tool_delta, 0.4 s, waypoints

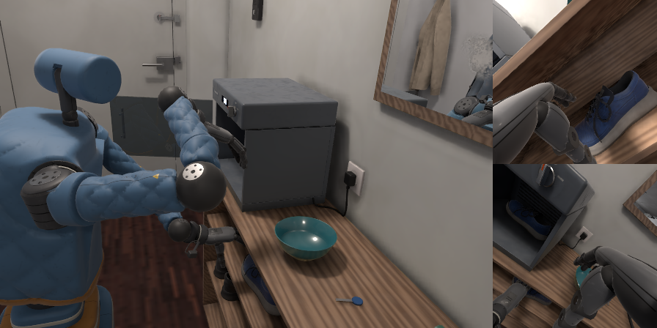R -52 408 956, 10 99 3, 95 -10 30, 96, tips 17 -13 122, 29 106 123, 6 107 125, -18 107 121. L 10 776 1056, 49 86 15, -82 52 -25, 96, tips 17 13 122, 29 -105 124, 6 -107 125, -18 -107 121. Camera 1429, 2 39 92, 100 -5 0

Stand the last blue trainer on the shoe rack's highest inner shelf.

R500500500500500500500 L470541424505499500500t501501500i501499500m500500500r500500500
